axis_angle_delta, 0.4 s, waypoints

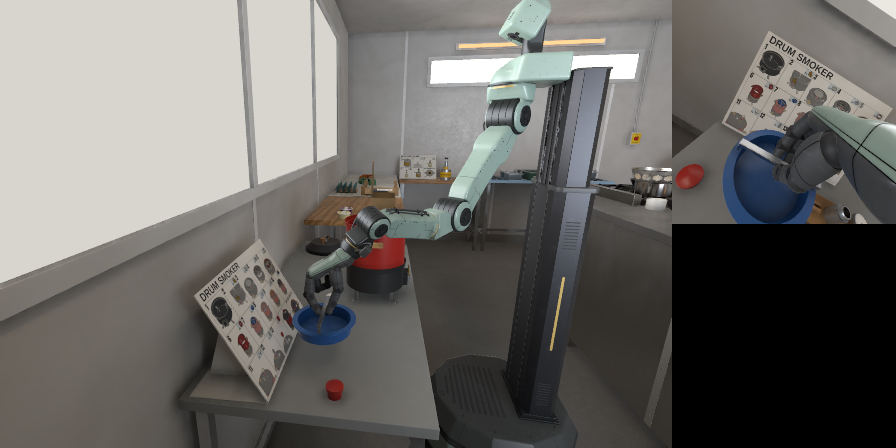R 608 520 154, -1 14 -99, 100 6 0, 6, tips 20 42 148, 31 67 150, 8 68 149, -13 52 68. Base. Camera 406 1312 597, 20 -95 -25, -98 -20 0

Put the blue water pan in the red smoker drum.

position: 0.0 0.0 9.7; gripper: 0.0; thumb: 0.3 2.3 -0.9; index: -0.3 -1.2 -0.4; middle: -0.1 -1.1 -0.5; ring: 0.0 0.0 0.0
base: 0.0 0.0 0.0
